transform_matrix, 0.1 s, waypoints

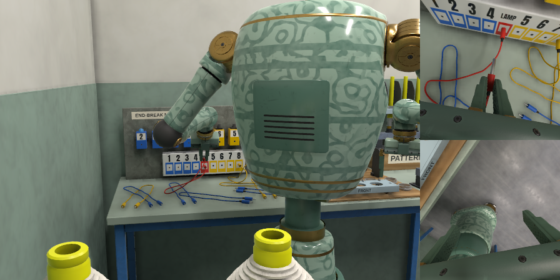R 362 -242 133, 0 0 -100, 0 -100 0, 110. L 344 493 132, 42 27 -87, 53 -85 -1, 11. Base. Camera -1039 -239 470, 88 45 -17, 45 -89 -1
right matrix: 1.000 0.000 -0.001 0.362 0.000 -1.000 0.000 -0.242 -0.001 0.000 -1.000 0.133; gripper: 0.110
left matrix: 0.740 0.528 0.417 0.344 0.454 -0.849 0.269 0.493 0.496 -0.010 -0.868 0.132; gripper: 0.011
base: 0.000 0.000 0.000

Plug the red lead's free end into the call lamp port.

right matrix: 1.000 0.000 0.000 0.362 0.000 -1.000 0.000 -0.242 0.000 0.000 -1.000 0.132
left matrix: 0.718 0.568 0.402 0.415 0.492 -0.823 0.284 0.517 0.493 -0.006 -0.870 0.177; gripper: 0.000
base: 0.000 0.000 -0.001
